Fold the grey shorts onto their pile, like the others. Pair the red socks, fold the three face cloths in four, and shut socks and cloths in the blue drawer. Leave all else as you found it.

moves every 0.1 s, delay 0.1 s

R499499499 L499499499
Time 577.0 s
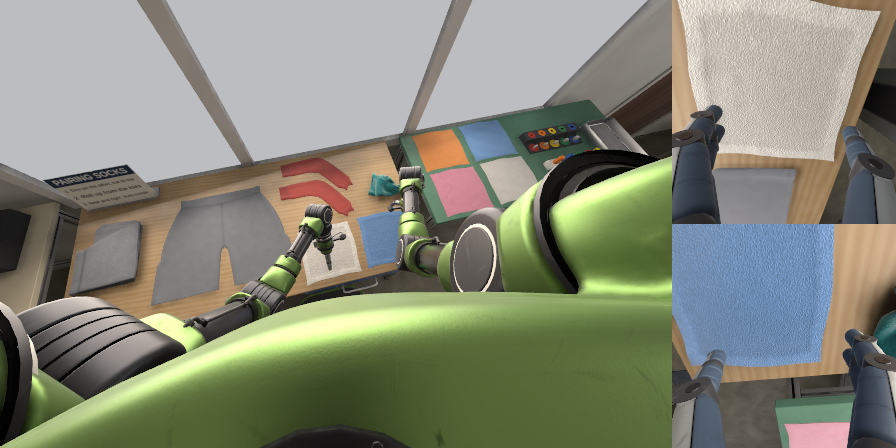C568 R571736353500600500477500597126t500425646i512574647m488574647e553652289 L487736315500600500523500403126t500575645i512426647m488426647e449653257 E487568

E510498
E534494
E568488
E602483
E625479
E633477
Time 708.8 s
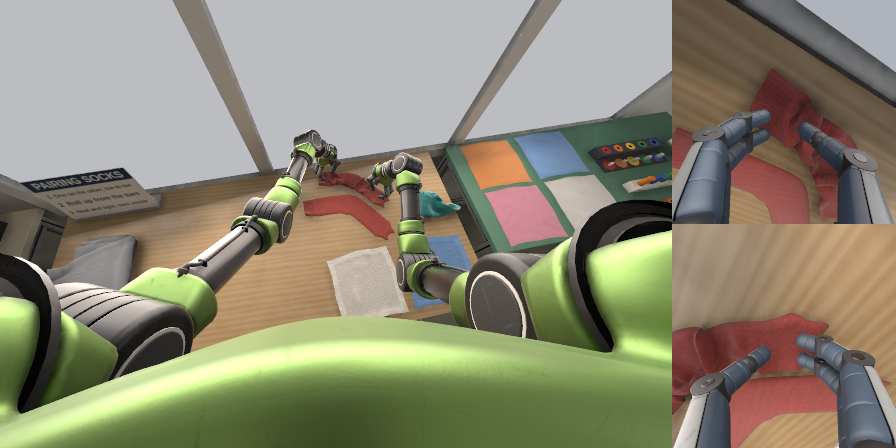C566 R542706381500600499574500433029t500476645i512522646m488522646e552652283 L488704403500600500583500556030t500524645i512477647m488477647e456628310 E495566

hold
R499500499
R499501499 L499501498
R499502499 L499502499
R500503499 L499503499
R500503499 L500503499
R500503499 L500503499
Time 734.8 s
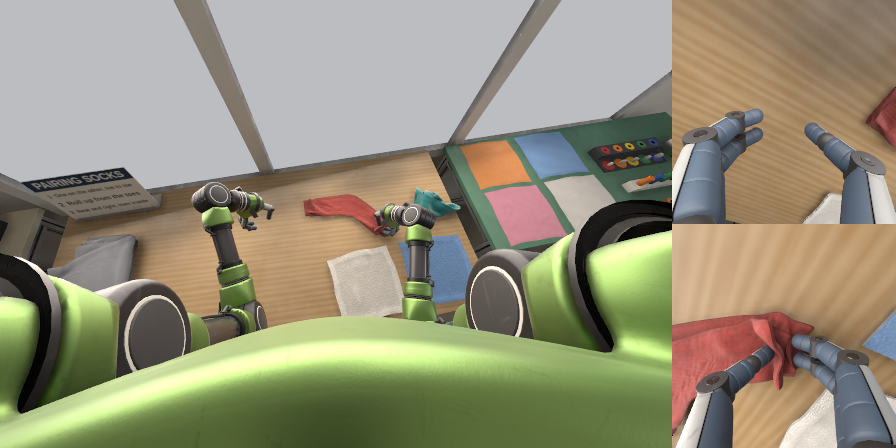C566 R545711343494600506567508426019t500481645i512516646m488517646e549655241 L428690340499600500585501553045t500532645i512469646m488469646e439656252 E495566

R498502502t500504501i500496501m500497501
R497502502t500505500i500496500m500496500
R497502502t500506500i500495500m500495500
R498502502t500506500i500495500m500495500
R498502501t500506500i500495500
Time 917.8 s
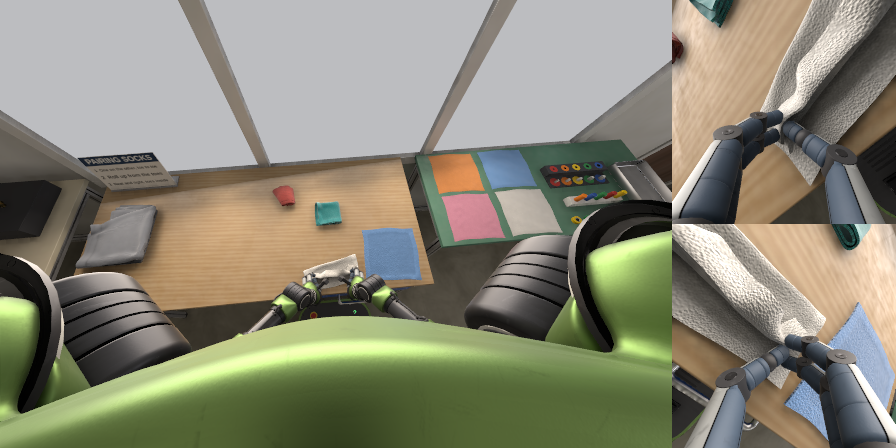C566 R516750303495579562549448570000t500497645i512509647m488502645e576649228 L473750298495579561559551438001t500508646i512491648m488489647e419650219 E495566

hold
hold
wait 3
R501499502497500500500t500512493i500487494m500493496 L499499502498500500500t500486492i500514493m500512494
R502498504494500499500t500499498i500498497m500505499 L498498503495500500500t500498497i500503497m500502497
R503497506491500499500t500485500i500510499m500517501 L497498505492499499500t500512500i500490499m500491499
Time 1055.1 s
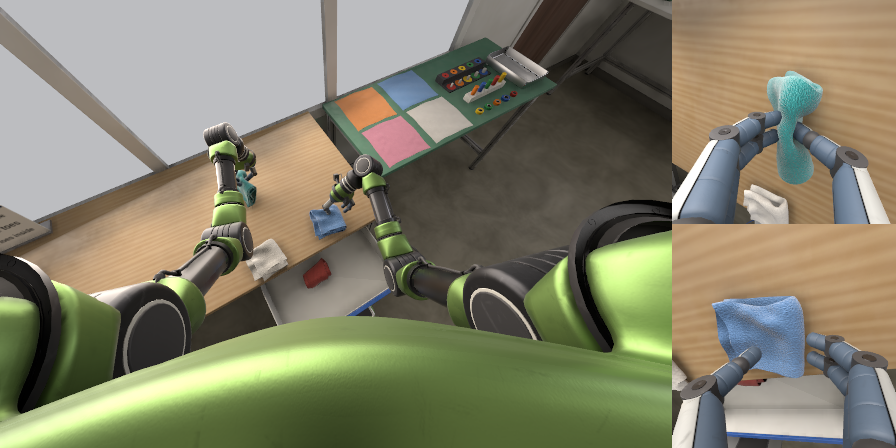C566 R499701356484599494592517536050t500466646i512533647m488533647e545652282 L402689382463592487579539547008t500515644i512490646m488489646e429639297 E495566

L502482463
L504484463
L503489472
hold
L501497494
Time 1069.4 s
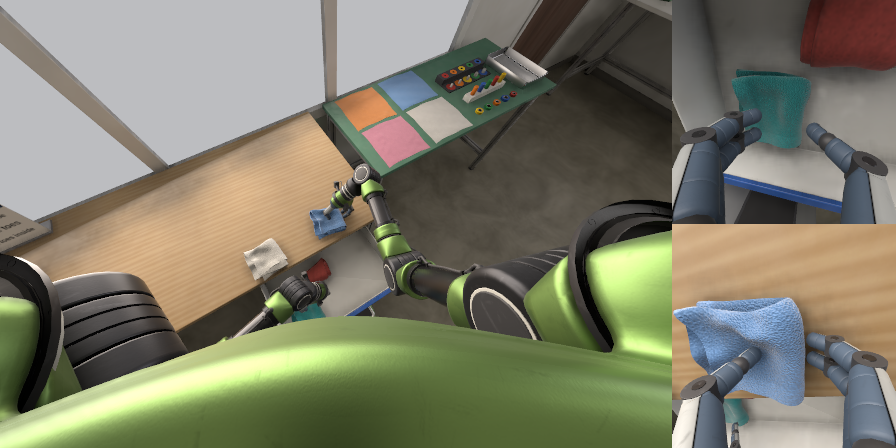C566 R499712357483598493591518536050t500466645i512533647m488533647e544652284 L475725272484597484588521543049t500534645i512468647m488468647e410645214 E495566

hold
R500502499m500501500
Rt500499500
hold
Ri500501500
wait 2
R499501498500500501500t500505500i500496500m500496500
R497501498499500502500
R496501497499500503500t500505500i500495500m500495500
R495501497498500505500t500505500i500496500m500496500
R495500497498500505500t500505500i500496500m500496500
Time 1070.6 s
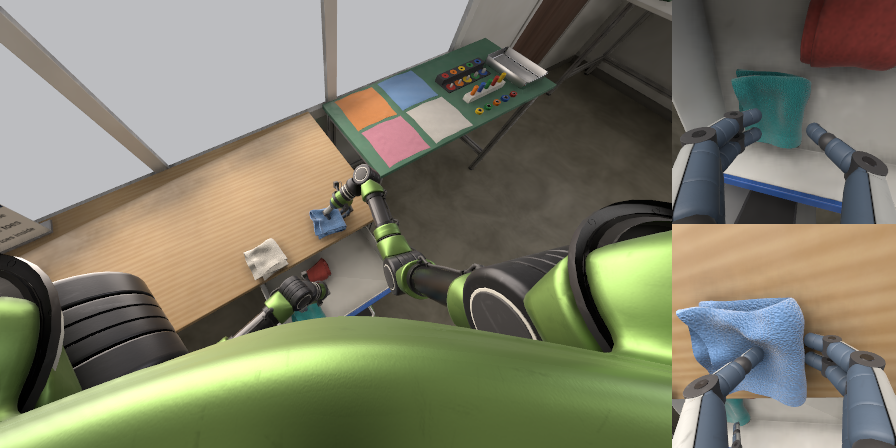C566 R498712357482598493591520536043t500470645i512529646m488529646e544652284 L475725272484597484588521543049t500534645i512468647m488468647e410645214 E495566

R496500497498500505500t500505500i500496500m500496500
R496501497498500505500t500505500i500496500m500496500
R497501498498500506500t500504500i500496500m500496500
R497500498497500507500t500504500i500496500m500496500
R497500498497500507500t500504500i500496500m500496500
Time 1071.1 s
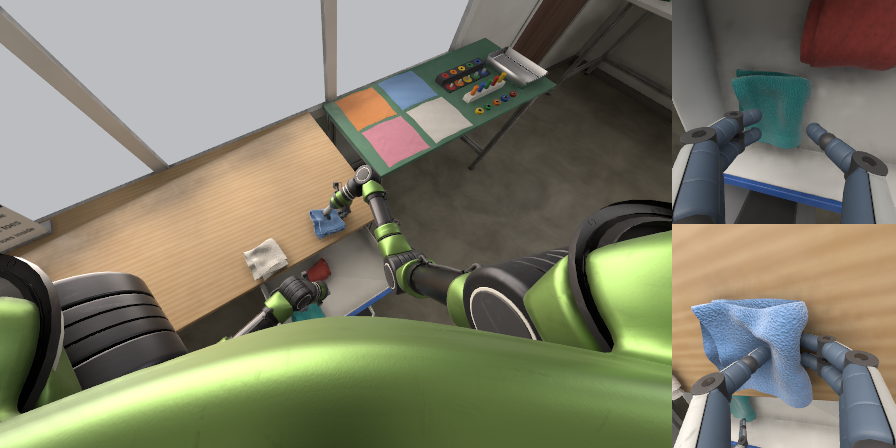C566 R496712356474596490589528535029t500478645i512523646m488523646e545651284 L475725272484597484588521543049t500534645i512468647m488468647e410645214 E495566

R497501498497500508500t500504500i500496500m500496500
R497501498497500509500t500504500i500496500m500496500
R498500498497500508500t500504500i500496500m500496500
Rt500505500i500496500m500496500
Rt500505500i500496500m500496500
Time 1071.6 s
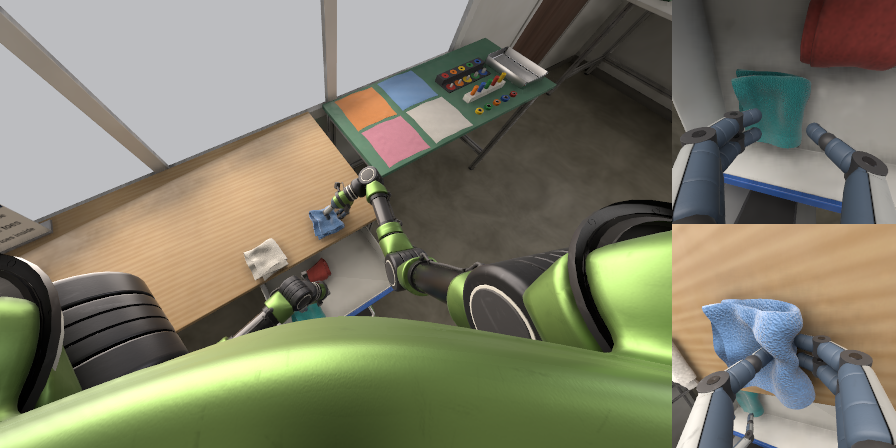C566 R494712355465592486586538534021t500481646i512519646m488519646e545651286 L475725272484597484588521543049t500534645i512468647m488468647e410645214 E495566

R500501499t500506500i500495500m500495500
Rt500501499i500495500
Ri500495500m500495500
R500502499t500501499i500494500m500494500
Ri500494500m500494500
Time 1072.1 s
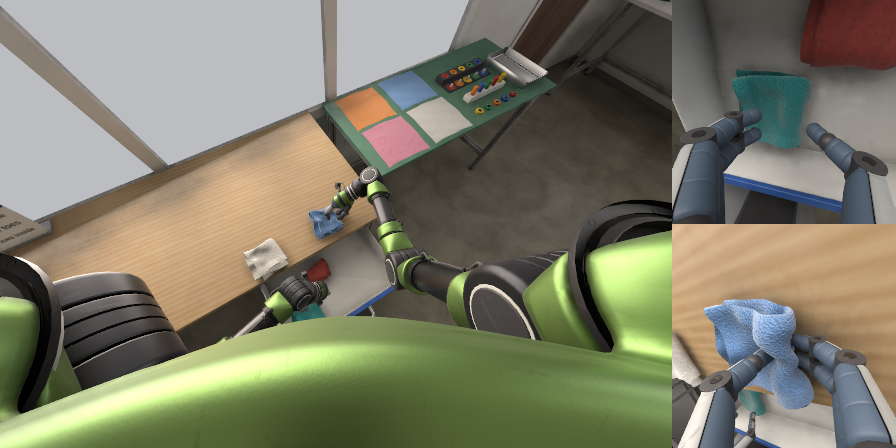C566 R494712355463592485585540534018t500482646i512516647m488517647e545651286 L475725272484597484588521543049t500534645i512468647m488468647e410645214 E495566

Rt500502499i500493499m500494499
Ri500493499m500493499
Rt500502499i500492499m500493499
Rt500502499m500493499
Rt500502499i500492499m500498499
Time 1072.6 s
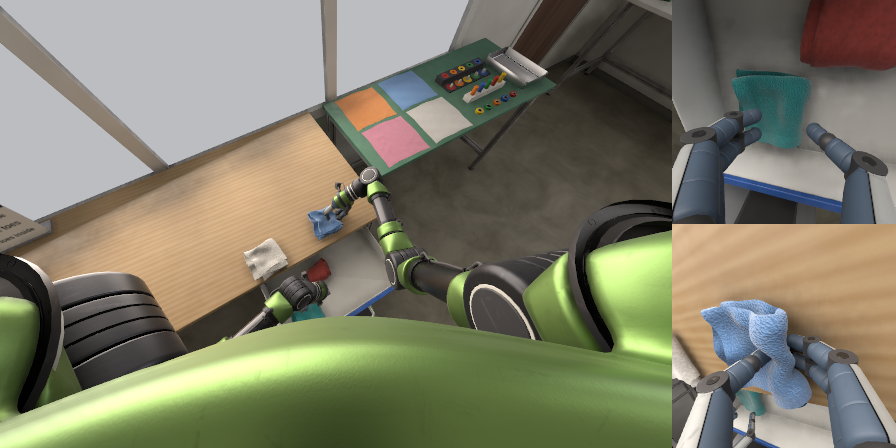C566 R494713355463592485585540534015t500479646i512511648m488512648e545651286 L475725272484597484588522543049t500534645i512468647m488468647e410645214 E495566

Ri500492499
Rt500502499i500491498
Rt500507498i500494497m500493498
Rt500513496i500491495m500489496
R500499499t500516494i500489493m500487495 L499498500
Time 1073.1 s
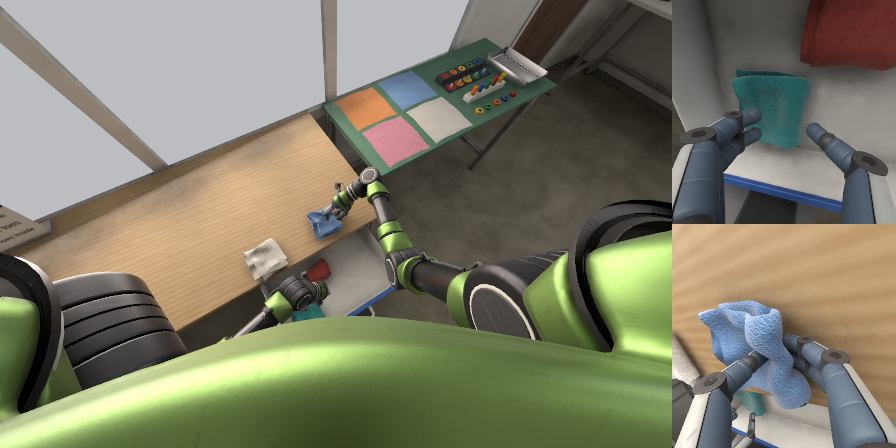C566 R494713355463592485585540534014t500477646i512506648m488511647e545651286 L475725272484597484588521543049t500534645i512468647m488468647e410645214 E495566

R499494499 L494488503501501501500
R498490498i500489495 L488478507501503502500
R498486498 L483469509502504503500
R497484498 L480466512502505504500
R495482497 L476467518504505505500
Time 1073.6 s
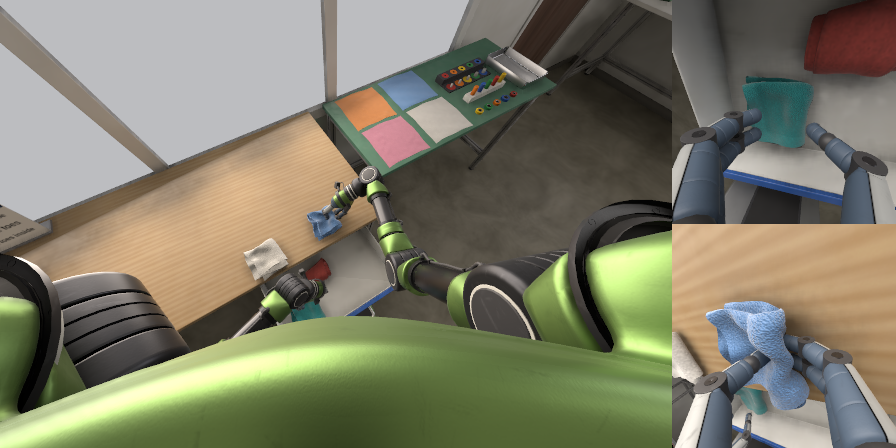C566 R493710355463592485585540534011t500480645i512505647m488509646e545651285 L471718274482597486589523541049t500534645i512468647m488468647e411644209 E495566

R493480495 L472469525506506506500
R492478494 L468471531507506507500
R491478493 L467471534508506508500
R491478493 L467471535508506508500
R491479493 L465472535508506508500
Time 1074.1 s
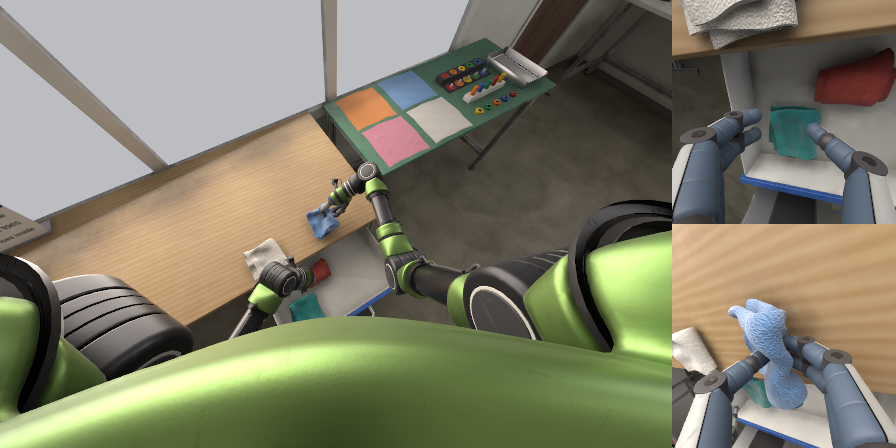C566 R491703353463592485585540534011t500480645i512505647m488509646e545652283 L461707284474596495590526536049t500534645i512468647m488468647e420644204 E495566

R491480493 L458478535506506506500
R491482492 L450485535505506505500
R491483491 L445490535503506504500
R491484490500500501500 L442491536503506504500
R491485490 L441492536502506503500
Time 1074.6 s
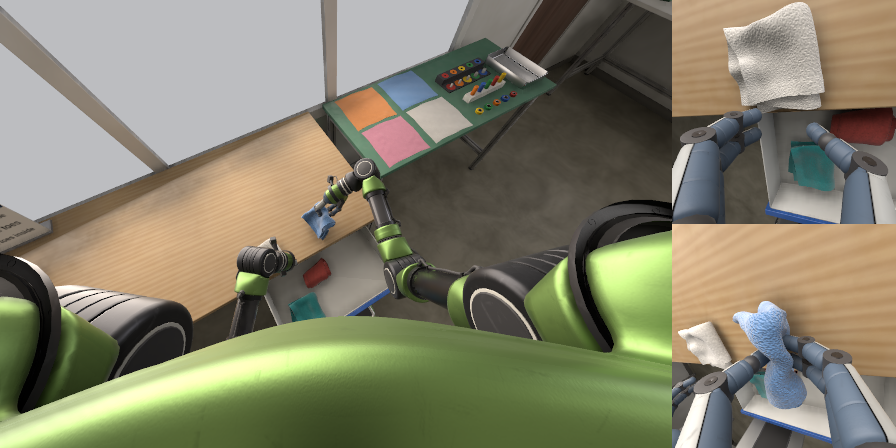C566 R487695350463592485585540534011t500480645i512505647m488509646e544652281 L443699299467594505590530531049t500534645i512468647m488468647e437647205 E495566

R491485490 L441492536502506503500
R491485490 L441492535502506503500
R492485490 L441492534503506503500
R494487487500499500500 L440493528502505503500
R496489484500498500500 L440495521502504503500
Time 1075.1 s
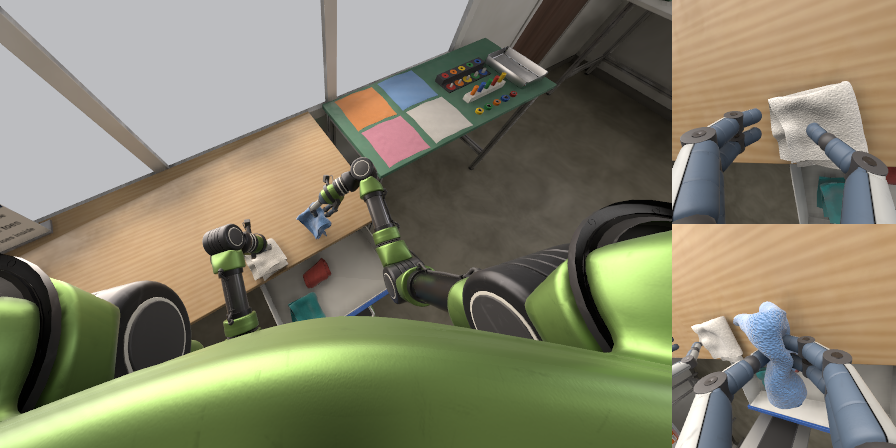C566 R483689346462591485585540534011t500480645i512505647m488509646e544653278 L417695315464593512592533523049t500534645i512468647m488468647e449654226 E495566

R498490481500497500500 L439496515501504503500
R499491480500497500500 L439497513501503502500
R500491480499496500500 L439497512501503502500
R500491480 L439498512501503502500
R500491480500496501500 L440498512501503502500
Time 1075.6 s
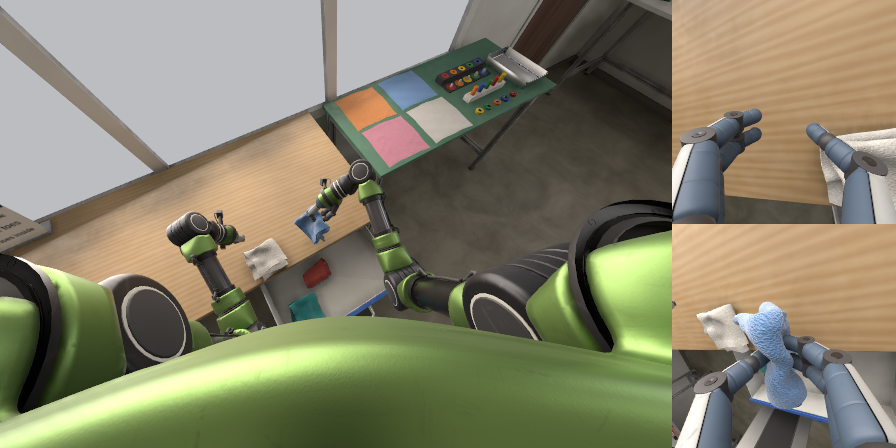C566 R482685340463592484584540536011t500480645i512505647m488509646e545654274 L395694322463592515592534520049t500534645i512468647m488468647e445656239 E495566

R500491481500497501500 L443497512501503502500
R500494486 L459497508
R500496491
L493499501
hold
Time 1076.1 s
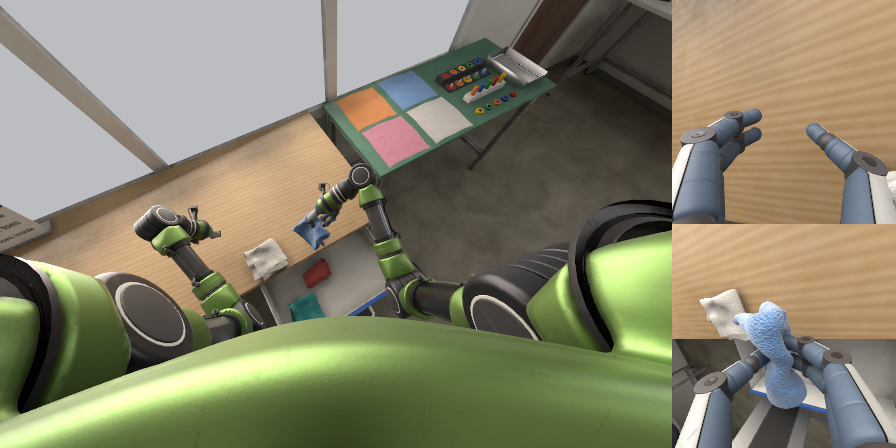C566 R482682333463591482582541539010t500480645i512505647m488508646e546655270 L375694326462591517592536517049t500534645i512468647m488468647e436656251 E495566

hold
hold
hold
hold
hold
R503500483501499500500
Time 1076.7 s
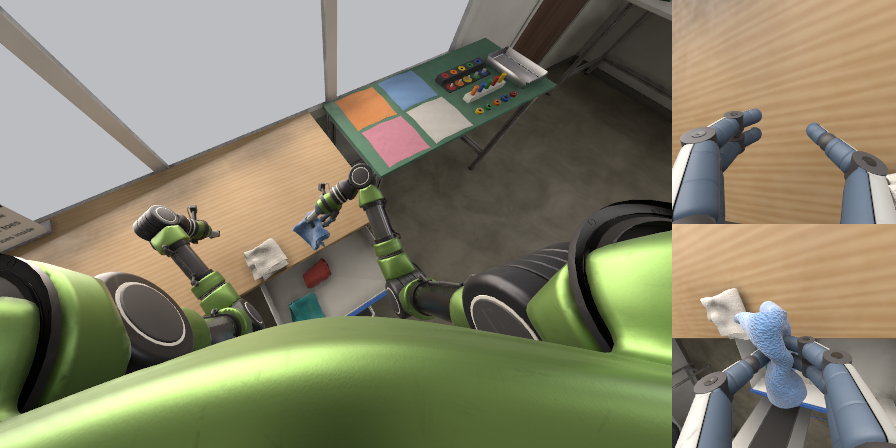C566 R482682333463591482582541539010t500480645i512505647m488508646e546655270 L374694326461591517592536517049t500534645i512468647m488468647e436656251 E495566

R506501466502498501500
R508502451503497501500
R509501445503497502500
R509501444503497502500
R509502445503497502500
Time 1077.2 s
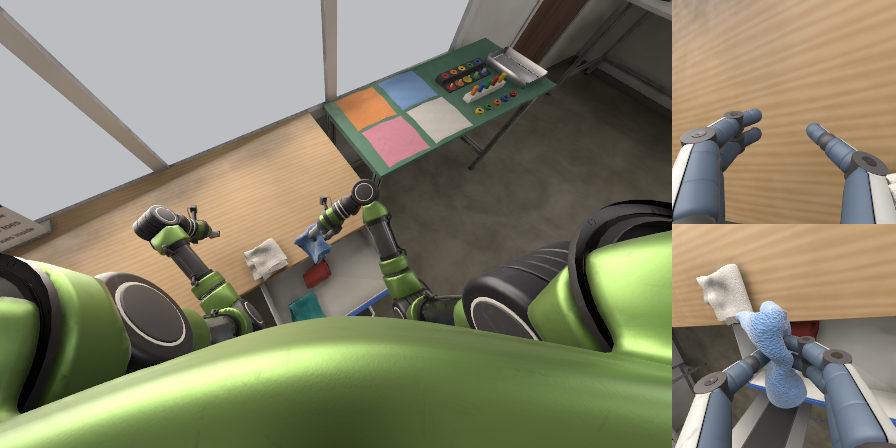C566 R484683317462591485581540543010t500480645i512505647m488508646e552656255 L374694326461591517592536517049t500534645i512468647m488468647e436656251 E495566

R508504446
R506507447502498501500
R504511447500498501500
R502516448500498500500
R501519449499498500500
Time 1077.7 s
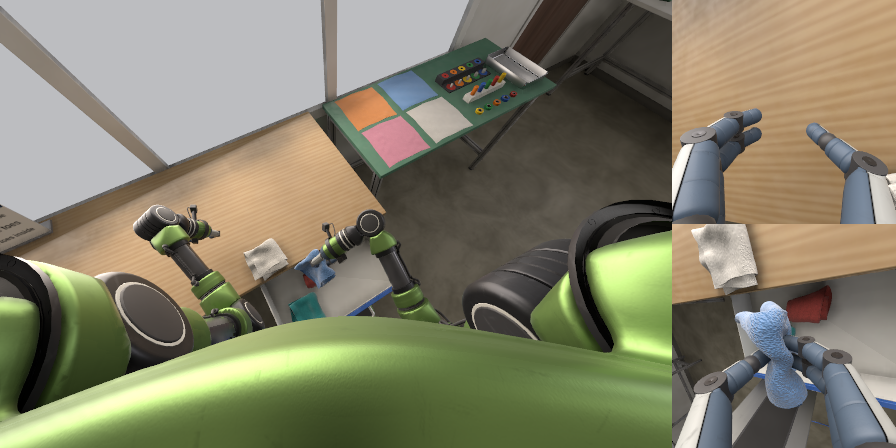C566 R486686295462591486579540546010t500480645i512505647m488508646e561654236 L374694326461591517592536517049t500534645i512468647m488468647e436656251 E495566

R500522451
R500528456498499499500 L500499499
R500535461497499499500
R501541468496499498500
R502545474496500498500
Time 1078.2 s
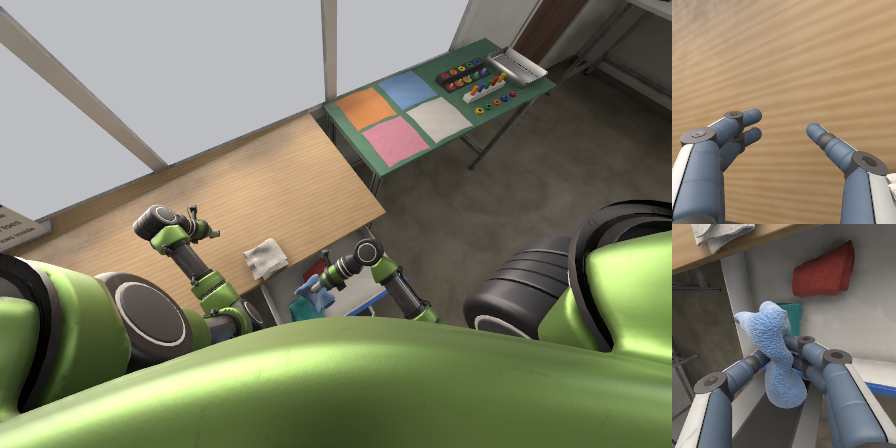C566 R486697280463591483579540547010t500480645i512505647m488508646e570650228 L374694326461591517592536517049t500534645i512468647m488468647e436656252 E495566

R504549484
R507549493
R509539500499500500500
R511525504
R512515506
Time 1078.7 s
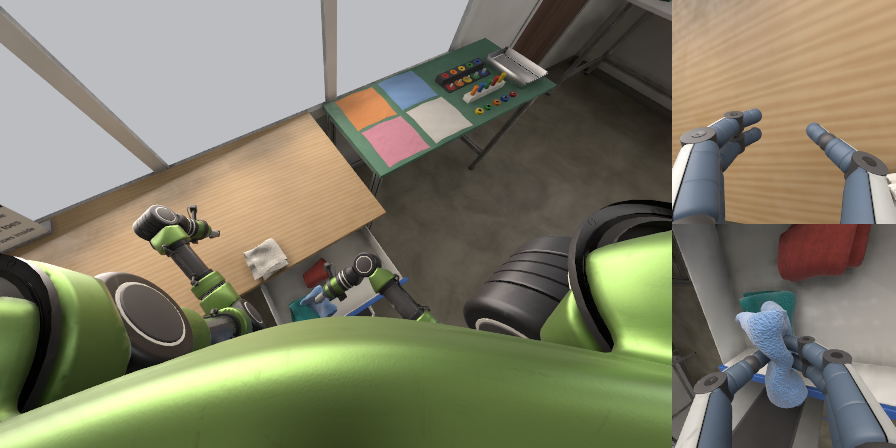C566 R488715275465591480580540545010t500480645i512505647m488508646e573650227 L374694326461591517592536517049t500534645i512468647m488468647e436656251 E495566

R513510506
R513509506
R513509506
R512510506
R512511506
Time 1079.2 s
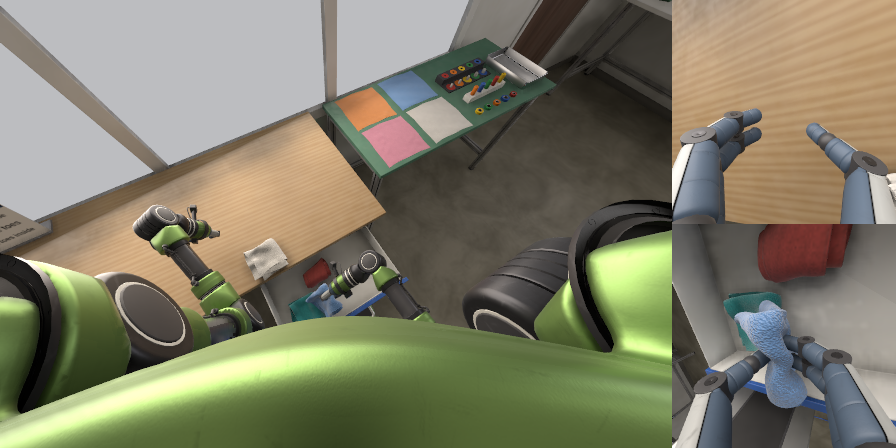C566 R494720278465591480579541545010t500480645i512505647m488508646e568650226 L374694326461591517592536517049t500534645i512468647m488468647e436656251 E495566

R511512506
R511512506
R511513506
R511513505
R511514505
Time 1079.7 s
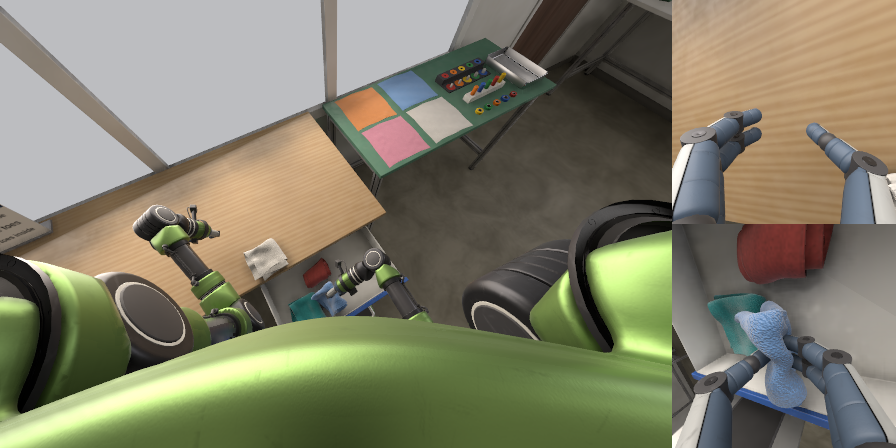C566 R497724280465591480579541545010t500480645i512505647m488508646e565651226 L374694326461591517592536517049t500534645i512468647m488468647e436656251 E495566

R510515505
R510516505
R509515505
R507511503
hold
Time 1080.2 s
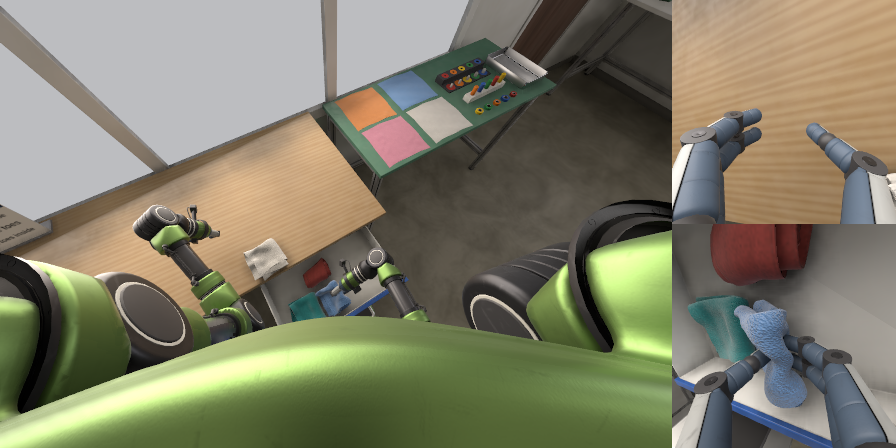C566 R501731282465591480580541545010t500480645i512505647m488508646e561652227 L374694326461591517592536517049t500534645i512468647m488468647e436656251 E495566

hold
hold
hold
R503505501
R506510502
R508514503
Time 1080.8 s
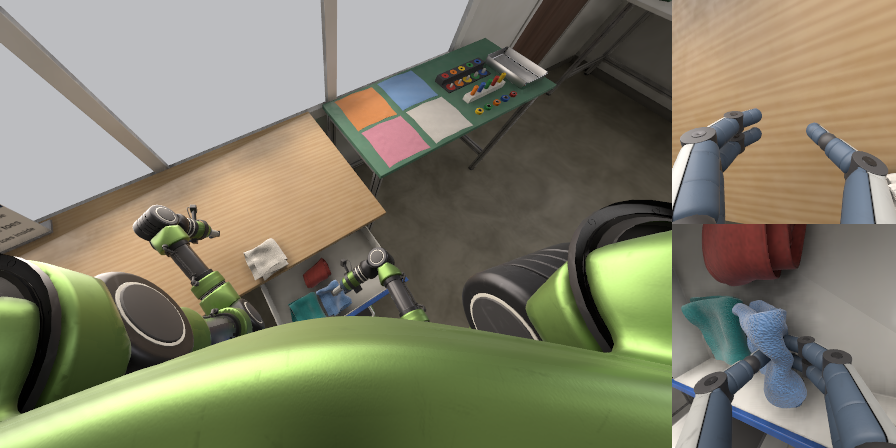C566 R502732283465591480580541545010t500480645i512505647m488508646e560652228 L374694326461591517592536517049t500534645i512468647m488468647e436656251 E495566

R508515503
R508513504
R507511504
R507509503
R506509502
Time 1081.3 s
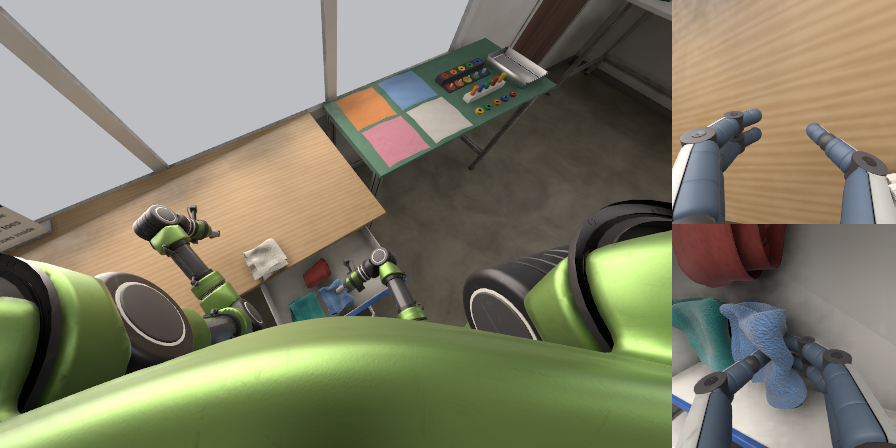C566 R506738284465591480580541545010t500480645i512505647m488508646e557653230 L374694326461591517592536517049t500534645i512468647m488468647e436656251 E495566

R506509502501500500500
R506508503
hold
hold
Rt500513496
